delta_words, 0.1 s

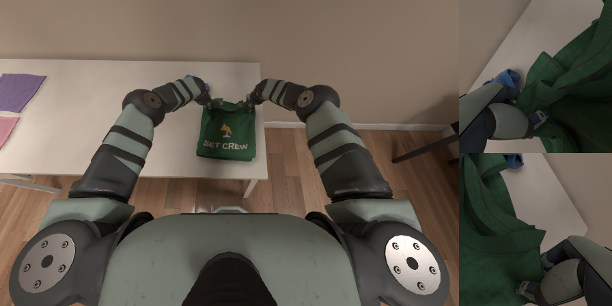R 101 673 539, 1 99 -14, -16 14 98, 3, tips 15 24 105, 18 40 105, 2 39 106, -11 39 102. L -106 672 537, -1 99 -15, -1 -15 -99, 0, tips 22 -47 100, 17 -63 105, 3 -41 106, -10 -44 102. Base. Head 0 66. Camera 1549, 0 91 40, 100 0 0

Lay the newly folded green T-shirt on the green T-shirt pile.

R up 1 close 3t502536483i497480489m502489494r500499499 L right 0 tipaway 0t496480487i500512498m502513493 B500500500
